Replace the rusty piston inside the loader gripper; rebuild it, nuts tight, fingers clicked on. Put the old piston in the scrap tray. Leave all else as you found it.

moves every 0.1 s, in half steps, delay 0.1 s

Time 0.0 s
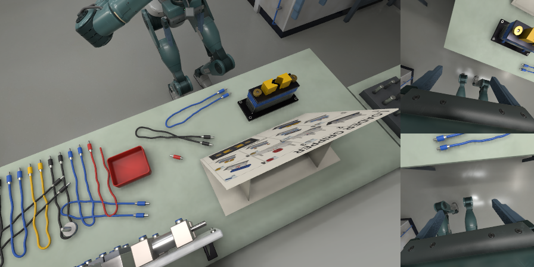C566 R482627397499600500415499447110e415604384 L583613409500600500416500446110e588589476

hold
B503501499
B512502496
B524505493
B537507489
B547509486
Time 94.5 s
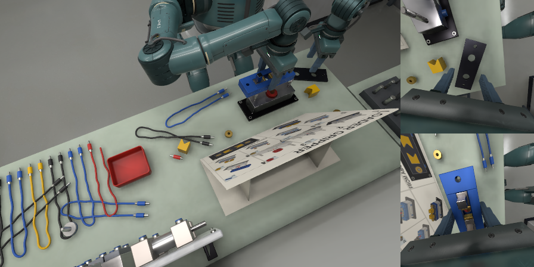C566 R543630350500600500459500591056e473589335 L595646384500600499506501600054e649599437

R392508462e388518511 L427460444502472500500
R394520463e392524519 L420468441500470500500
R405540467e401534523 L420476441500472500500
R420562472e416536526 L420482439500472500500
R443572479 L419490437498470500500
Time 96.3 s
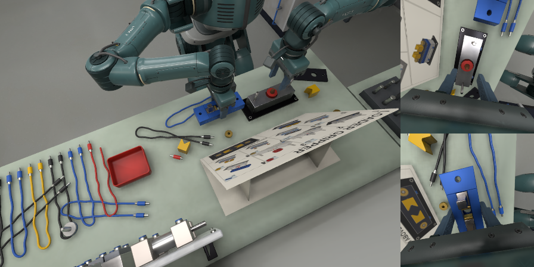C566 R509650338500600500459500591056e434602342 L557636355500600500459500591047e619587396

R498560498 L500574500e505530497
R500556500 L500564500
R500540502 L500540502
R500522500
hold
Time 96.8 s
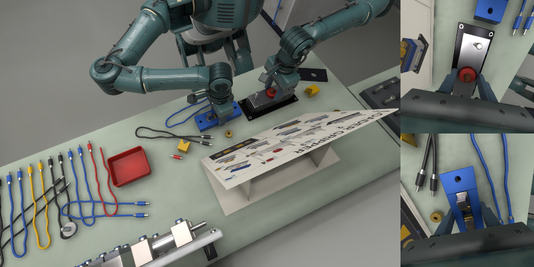C566 R509664338500600500459500591056e434608342 L557651355501600500459500591047e620594395

R500500500
hold
L500500500500500502460
L500500500500500502460
L500500500500500500460
L498500500500500500465
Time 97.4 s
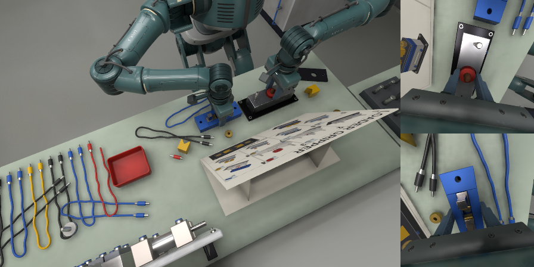C566 R509664338500600500459500591056e434608342 L557651355500600500459500591034e621594395

hold
L500500500500500500500
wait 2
L500498500
L500492500
L500480500
L500470500
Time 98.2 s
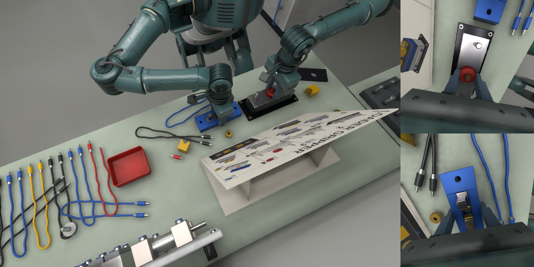C566 R509664338500600500459500591056e434608342 L557650355500600500459500591034e620594395

L500478500
hold
L500500500
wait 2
R500504500500500500514
R500504500500500500512
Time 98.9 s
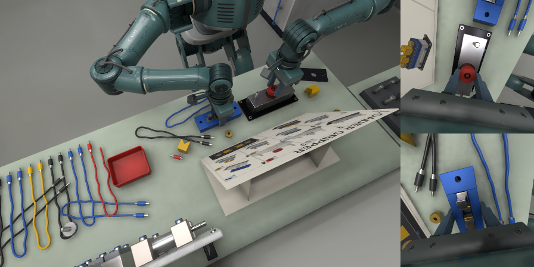C566 R509664338500600500459500591056e434608342 L557646355500600500459500591034e620592395

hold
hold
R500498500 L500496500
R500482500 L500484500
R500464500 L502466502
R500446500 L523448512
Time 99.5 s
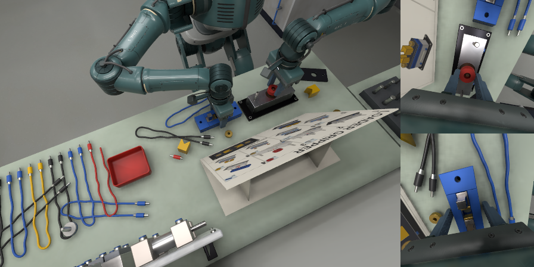C566 R509663338500600500459500591068e434608342 L557645355500600500459500591034e620592395

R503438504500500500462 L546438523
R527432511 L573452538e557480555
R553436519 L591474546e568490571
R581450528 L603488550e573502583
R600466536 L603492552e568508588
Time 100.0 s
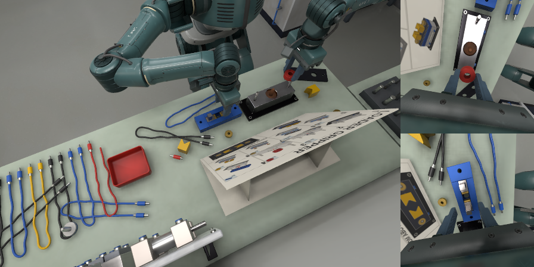C566 R514648340500600500459500591044e439602339 L571633362500600499459501591034e631587406

R606474539 L603492552
R606476539e615474484 L598492549
R608476538e613474493 L584494541
R604476537e609476502 L564496531
R591478534 L537498519
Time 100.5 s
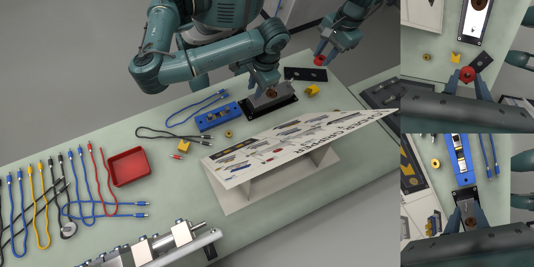C566 R541640349499600500459500591030e468596334 L596631375500600500459500591034e646590429

R573484527
R542492514
R515496503
hold
R500500500
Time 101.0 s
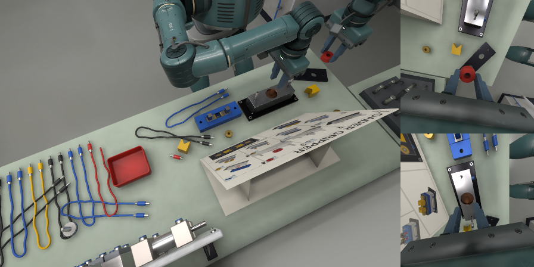C566 R556637355499600500459500591030e485593336 L601631377500600500459500591034e647591433

hold
hold
hold
R500518500
R500536500
R500548500502500500500
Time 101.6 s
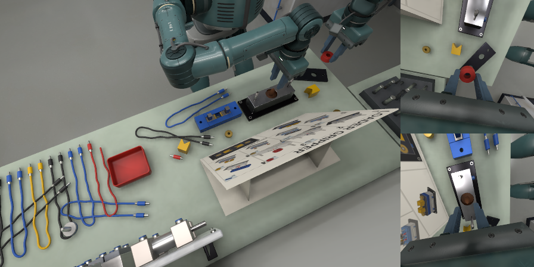C566 R556639355500600499459500591030e484593335 L601631377500600500459500591034e647591433

R500552500
R500550500
R500542498
R500524500
R500508500
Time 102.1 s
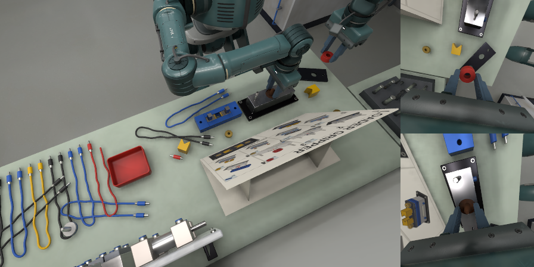C566 R556651355500600500459500591030e484600335 L601631377500600500459500591034e647591433

hold
R500498500500500500470
hold
R500500500
hold
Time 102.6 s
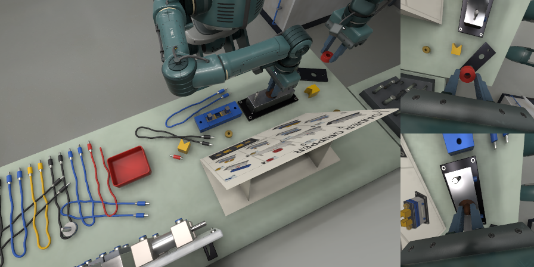C566 R556651355500600500459500591013e484600335 L601631377500600500459500591034e647591433

hold
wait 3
R500480500
R498454500
R493424495
R481412490
